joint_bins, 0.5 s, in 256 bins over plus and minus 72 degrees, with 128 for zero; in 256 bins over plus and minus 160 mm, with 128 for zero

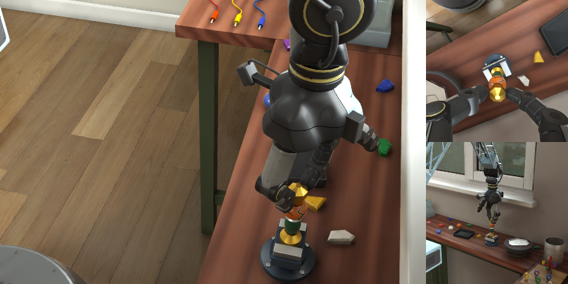R joints 11 32 14 106 -11 43 -50, 699 -1 161, 0 0 -100, 52 86 0, 26, tips 0 -26 175, 30 125 157, 0 23 178, -30 124 157. Torso joints 528. Camera 695 -502 688, -16 72 -68, 98 22 0

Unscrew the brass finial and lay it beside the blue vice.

139 130 142 128 117 130 81 12 128 130 127 128 126 128 128 123 127 128 128 128 128
